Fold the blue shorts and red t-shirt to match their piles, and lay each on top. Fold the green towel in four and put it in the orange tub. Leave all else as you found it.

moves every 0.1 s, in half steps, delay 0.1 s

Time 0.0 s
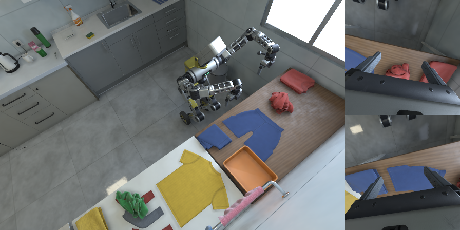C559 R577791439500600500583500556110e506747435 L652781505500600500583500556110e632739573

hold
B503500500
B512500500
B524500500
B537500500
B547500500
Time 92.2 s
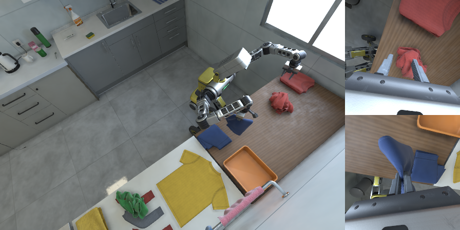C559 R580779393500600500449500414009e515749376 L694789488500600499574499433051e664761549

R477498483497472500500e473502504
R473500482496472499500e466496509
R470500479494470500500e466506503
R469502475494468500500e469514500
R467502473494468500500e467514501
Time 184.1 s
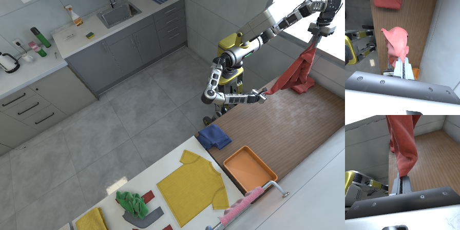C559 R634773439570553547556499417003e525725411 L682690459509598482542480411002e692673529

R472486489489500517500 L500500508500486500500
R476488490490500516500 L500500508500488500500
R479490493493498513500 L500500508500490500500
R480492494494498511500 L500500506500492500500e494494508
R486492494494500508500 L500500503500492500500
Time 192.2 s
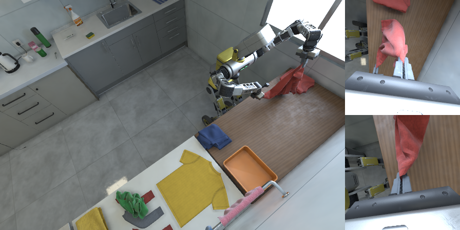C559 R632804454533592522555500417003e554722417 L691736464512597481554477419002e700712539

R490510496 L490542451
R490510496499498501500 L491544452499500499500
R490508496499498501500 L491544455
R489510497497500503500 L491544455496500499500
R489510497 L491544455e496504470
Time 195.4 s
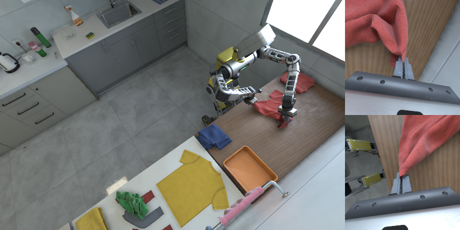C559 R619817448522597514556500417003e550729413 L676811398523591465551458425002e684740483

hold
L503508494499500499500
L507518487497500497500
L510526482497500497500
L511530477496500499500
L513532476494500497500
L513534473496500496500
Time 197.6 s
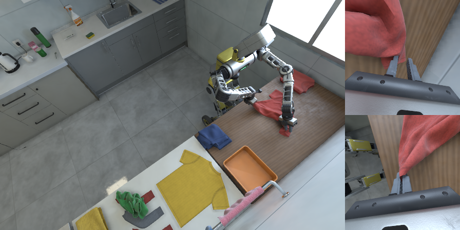C559 R619817448522597514556500417003e550729413 L682828385528586458548450428024e677757476

hold
hold
L499492501
L499482504501500501500e500480500
L500472506e504474504
L497470506501500501503
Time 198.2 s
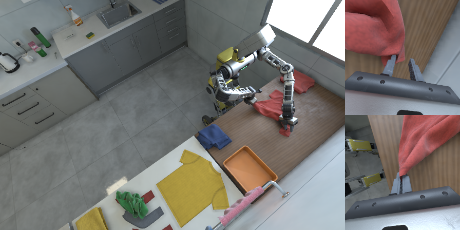C559 R619817448522597514556500417003e550729413 L682826386528587459548450428035e677755476

L497466508
L496464510
L496462510501500501500
L496464510
L497466511501500501500
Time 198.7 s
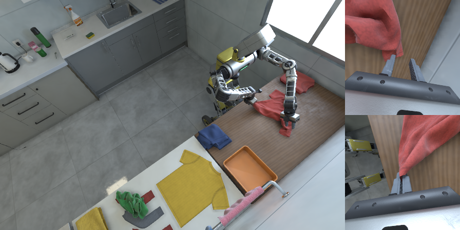C559 R619817448522597514556500417003e550729413 L681815388527587459549451427038e680748478

L496466513504500501503
L496468516504500501500
L499468518503500503500
L501468524504500504500e511470517
L501468530507500504504
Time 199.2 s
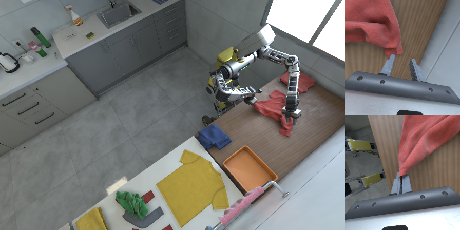C559 R619817448522597514556500417003e550729413 L680806393525589462550454426041e683742481

L503468537508500506500
L506468542510500507500
L507466547510500507500
L506466548511500506504
L509466551511500506500
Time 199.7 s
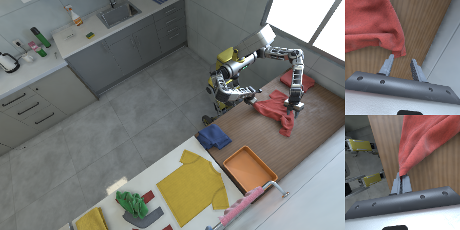C559 R619817448522597514556500417003e549729413 L681797404520593469552463423049e688735488

L509468554511500508500
L511468557513500510500
L511468557514500508504e520478537
L510468558513500507500
L510470558513498507500
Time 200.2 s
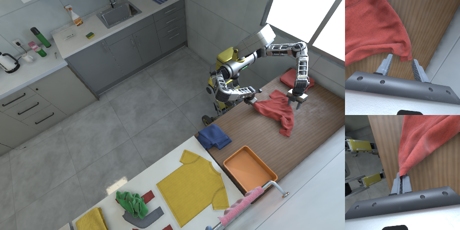C559 R619817448522597514556500417003e549729413 L684788418513597480554476419053e695729498

L510470555513500510500
L511472554514500508504
L513472552513500507500
L510474549510500507500
L510478547510500507500e511488531
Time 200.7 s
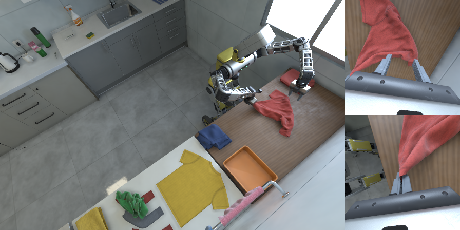C559 R619817448522597514556500417003e549729413 L687781432507599490555488418057e700726508

L510480544511500506500
L507480538510500504500
L506482534507500504503
L504486527506500506500
L504488521504500504500
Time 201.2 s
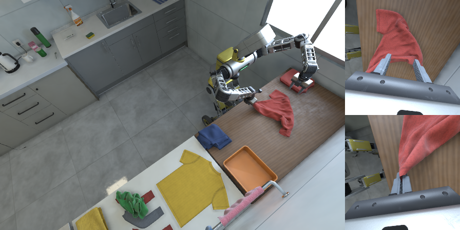C559 R619817448522597514556500417003e550729413 L689775444501600498556498417060e703724515

hold
L501498504
hold
hold
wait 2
L504508504501492499500
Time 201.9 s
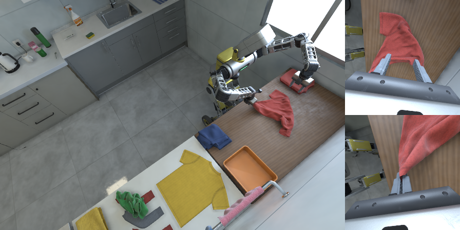C559 R619817448522597514556500417003e550729413 L689774446500600499556500417060e704724517

L508518511501484499496
L513524518500480500500
L516526521500476500500
L517528523500474500500
L517532523500472500495e510504524
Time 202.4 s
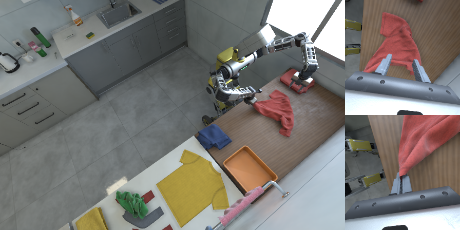C559 R619817448522597514556500417003e550729413 L692779450500600500569500428056e706725520

L518534527500470500500
L520532528500470500497
L520536528500468500500
L520538528500466500500
L520538528501466501500
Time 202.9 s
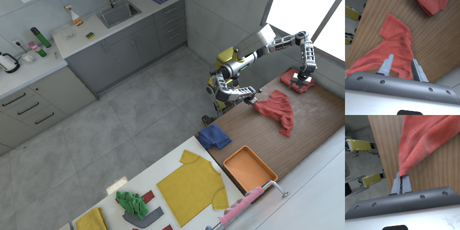C559 R619817448522597514556500417003e550729413 L697788457501600500585499447048e709728528

L520538525501468501495
L518538524500468500500
L517538523500468500500
L516536521500470500500
L514536520500470500497
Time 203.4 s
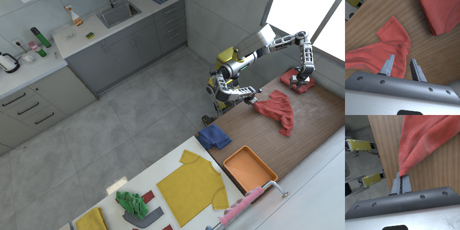C559 R619817448522597514556500417003e550729413 L703799464500600500598500479043e712732534

L513534516500472500500e510522513
L510534513501476499500e508522508
L507532510501478499500e508524508
L506532508500478500500e508526508
L507534507500478500500e507522507
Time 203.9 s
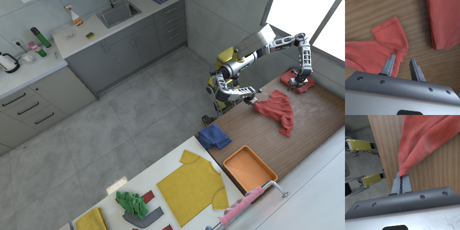C559 R619817448522597514556500417003e550729413 L705808468500600501600500503040e715738537

L506534506500478500497
L506534506500478500500
L504534507500478500500
L506534506499480499500
L504534504500480500500
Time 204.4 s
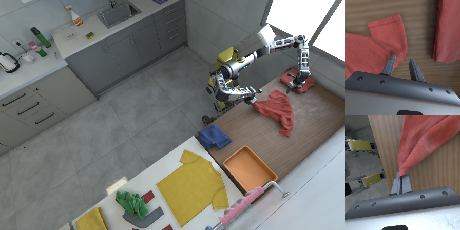C559 R619817448522597514556500417003e549729413 L707818469500600501597500524037e716743538

L504532504500480500500e506526500
L504530504500482500500
L503526506500486500500
L501522504500488500500
L501518501499488499500
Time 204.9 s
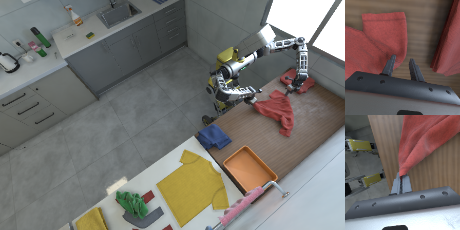C559 R619817448522597514556500417003e550729413 L708826471500600501592500539037e717748538

L501514501499490499500
L501508501
hold
L500500500
hold
L500502500
L499508499
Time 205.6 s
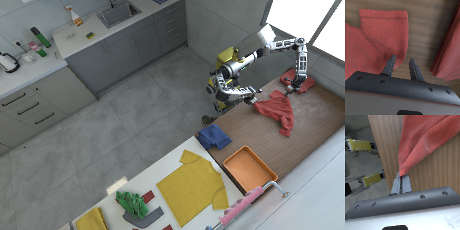C559 R619817448522597514556500417003e550729413 L708828471501600500590499544037e717749538

L499516499
L497522497
L497524497
L497526497500502503500
L497524497
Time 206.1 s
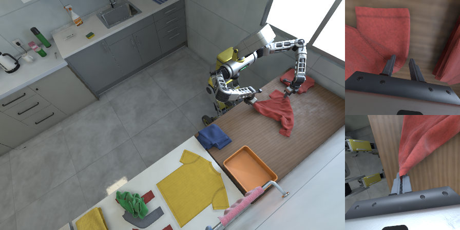C559 R619817448522597514556500417003e550729413 L708833470501600500590499544037e718751536

L496520499
L499516499
L499514501
L499512501
L499510501
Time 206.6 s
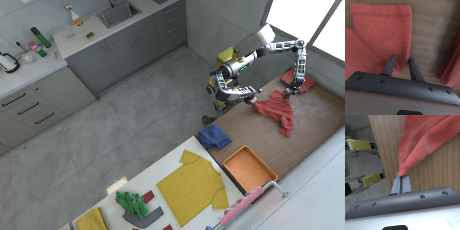C559 R618816448522597514556500417003e550729413 L707836470499600500590501543037e718752535

L499508501
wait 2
L499508501501500499494
hold
L499508501501500499491
L499506501
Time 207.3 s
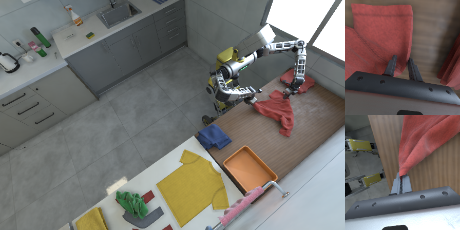C559 R618817448522597514556500417003e550729413 L707836470499600500590501543022e718752535

L499506501501500499497
L499508501
L499508501500500500494
hold
L499506501503498500496
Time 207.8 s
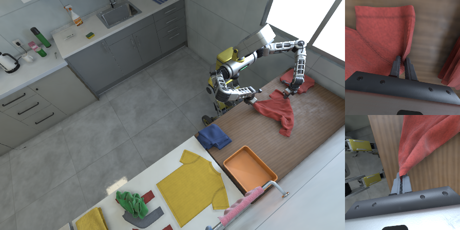C559 R618817448522597514556500417003e550729413 L706836469499600499590501543013e718752535

hold
L499508501501500499497
hold
L499508501
L497508500
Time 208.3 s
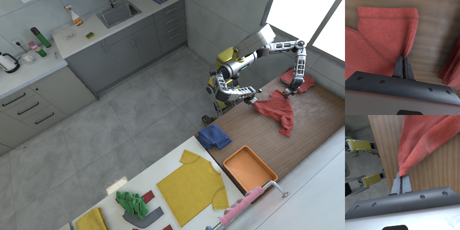C559 R618817448522597514556500417003e550729413 L706836469500600500590500544004e718752534

hold
L497506500
hold
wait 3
R501496496501506501500 L497500503
R501490493503514503500 L497494503
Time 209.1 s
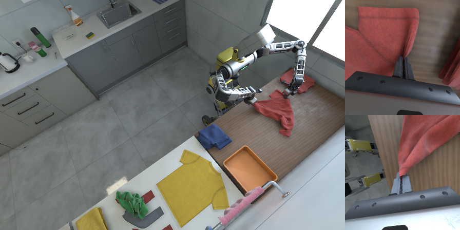C559 R619817448522597514556500417003e550729413 L705836469500600500590500544004e717752534

R503486489503518503500 L499486501
R503486489504520504500 L499478501499500501495
R501484487506524503500 L499474501
R501482487506526503500 L499474501
R501482484507526504500 L497474500500498500500
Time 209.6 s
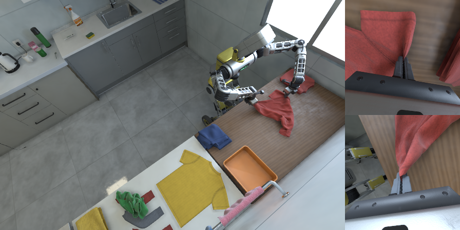C559 R619814446521597514543504410003e547728414 L705832469499600500590501543002e717751536

R501482484506528506500 L497474500501496501500
R503480483506530506500 L497472500500494503500
R504478484507532504500 L497470500500490503500
R503478483507534504500 L496468499500488503500
R503476483507534504500 L494466497500486506500
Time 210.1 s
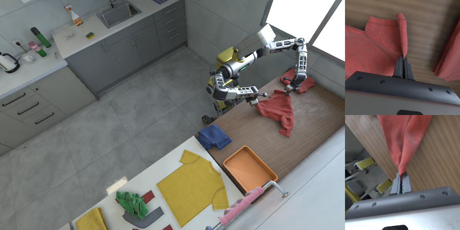C559 R620808441521597514514511402003e544726415 L704824469498600500588502548002e717748538

R504476482507534504500e493484510 L494466500499484507500
R504476482508534506500 L496464499499482507500
R503476480508534506500 L496462499499480507500e497484508
R501476482506534506500 L496462499499478507500
R501478482506534506500 L494462500499476507500
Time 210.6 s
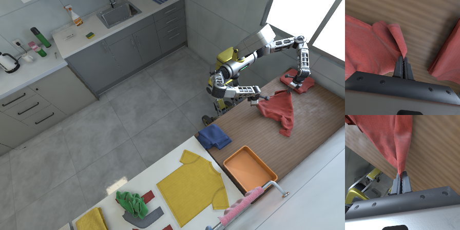C559 R621802437521597514485518403003e542723417 L703815469493600498580507559002e717746540

R503478483508534506500 L493462499499476507500
R504478482508534506500 L494464497500478508500
R503478483507532504500 L494464497499478510500
R503478483507530504500 L496464499497476508500
R503478483506530506500 L496466499499476507500
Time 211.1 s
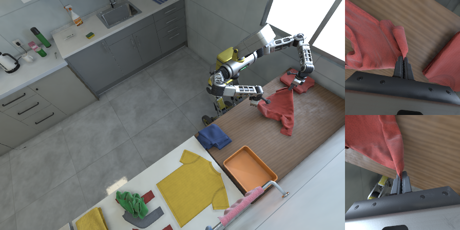C559 R621795432521597514452523416003e541720419 L701804469486599494564514576002e716743543

R504480484504528504500e496502499 L494466497499478507500
R503482486506526503500 L494470497499480507500
R501484487506526503500 L496472499499480507500
R500484489504524504500 L496474499499482507500
R501486490504520504500 L497476500499484507500
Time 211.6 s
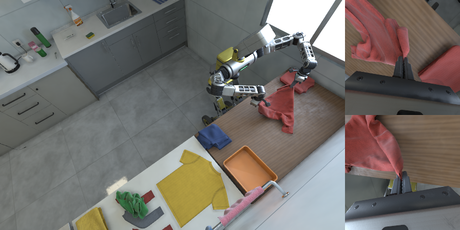C559 R622790427521597514431525433003e540719419 L700795468481598489546519587002e716742546

R501488490504516501500 L496478499499486504500
R503490492503514503500 L499482499500488503500e496488504
R501492493503512503500 L499486499500492503500
hold
L500498500500498500500
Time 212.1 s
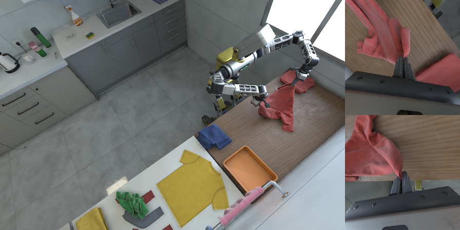C559 R622787425521597514420525445003e540718420 L699790468478597486534521592002e715740547

hold
R500500500
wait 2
R500494497503508500500 L499494499500496503500
R500488494507514501500 L500488497500492506500
R499486493507518501500 L499484496501490507500
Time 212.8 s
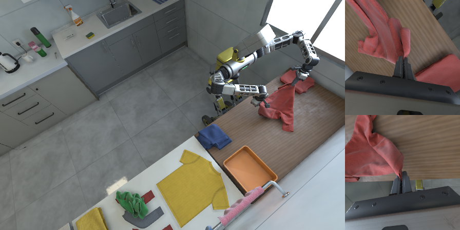C559 R622786425521597515419526447003e540718420 L699789468478596486532521592002e715740548

R499484493510520501500 L499482496503490508500
R500482492511522503500 L499480496503488508500
R501480490511522503500 L500478494501486510500
R500478492511524503500 L499476493501486510500
R500476489513528501500e490510493 L499474493501486510500
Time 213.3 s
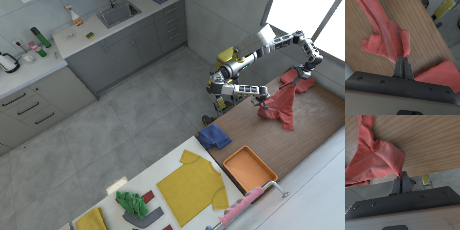C559 R622781423522595520410528466003e539718420 L699784466472595485521522595002e715739547

R499476487514528503500 L499474493501484510500
R499476487514528503500 L499472493503482511500
R500474489514530503500 L499472493501484513500
R501472487516532501500 L499470493501484513500
R501472487517532503500 L499470493503482514500
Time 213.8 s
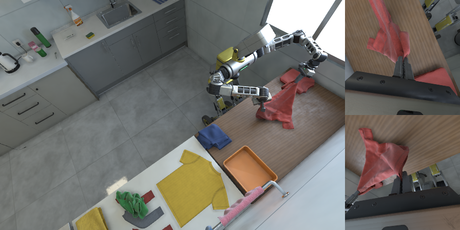C559 R622775420526593525404529495003e537719420 L698777465464592481504522598002e715737546

R500472486516532504500 L500470492503482514500
R501472487514532503500 L500470492503482511500
R501472487516532501500e493510496 L499470493503482511500
R500474486517532503500e493512496 L499470493501482513500
R501474484516532504500 L500470492501482513500
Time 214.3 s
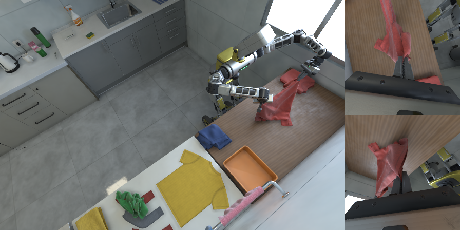C559 R623768416532590530406525525003e535719420 L698770463458588478488519597002e714736545

R501472487514530503500 L500470492503482511500
R500474489514530503500 L499472493503482511500e496486499
R500476486514530503500 L500472492501484513500
R501476487514528503500e496502499 L501474493501484513500
R501476487513526501500e494510494 L500476494503486511500
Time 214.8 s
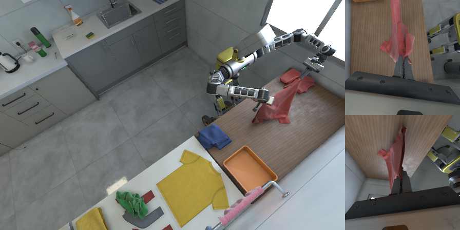C559 R623760412539586532419516556003e534718421 L698761460451583471468514594002e713734545

R500478489513524501500 L500476494503486508500
R500480489511522503500 L500478494503488508500
R501482490510520501500 L500480494501488510500
R501484490510518501500 L500482494501488507500
R500486492507518501500 L500484494500490506500
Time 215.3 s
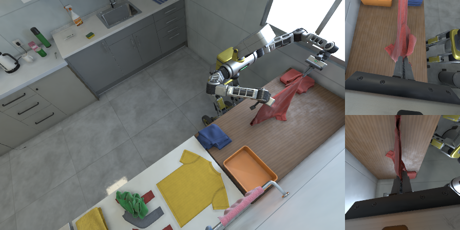C559 R623755409544584533432508573003e533719421 L698755459448579468457509590002e713733544

R500488494507514501500 L500486497500492506500
R500490494506510500500 L501490499501494504500
R500496497503506500500 L501494499
hold
R500500500
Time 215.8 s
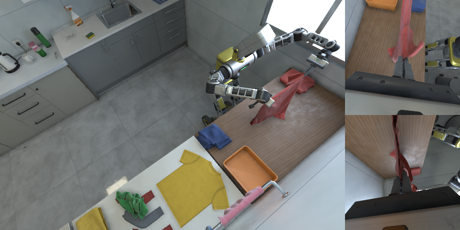C559 R623751408548582532442502582003e533718422 L698752458447577464450506586002e713732544

hold
L500500500
hold
hold
hold
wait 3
